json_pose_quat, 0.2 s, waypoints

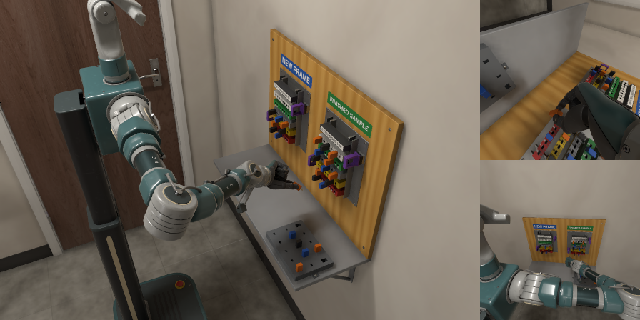R 493 -287 1077, 87 -25 -42, 11 94 -33, 0, tips 15 38 124, 17 58 125, 7 45 62, -10 43 56, -22 42 51. Base. Camera 10 -1183 1974, 26 74 -62, 94 -35 -3
{"arm": {"position": [0.493, -0.287, 1.077], "rotation": [0.510, -0.038, 0.842, -0.172], "gripper": 0.000, "thumb": [0.015, 0.038, 0.124], "index": [0.017, 0.058, 0.125], "middle": [0.007, 0.045, 0.062], "ring": [-0.010, 0.043, 0.056], "little": [-0.022, 0.042, 0.051]}, "base": [0.000, 0.000, 0.000]}

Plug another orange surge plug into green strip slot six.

{"arm": {"position": [0.493, -0.259, 1.095], "rotation": [0.562, -0.032, 0.811, -0.156], "thumb": [0.017, 0.053, 0.118], "index": [0.019, 0.043, 0.119], "ring": [-0.011, 0.043, 0.055], "little": [-0.021, 0.041, 0.051]}}
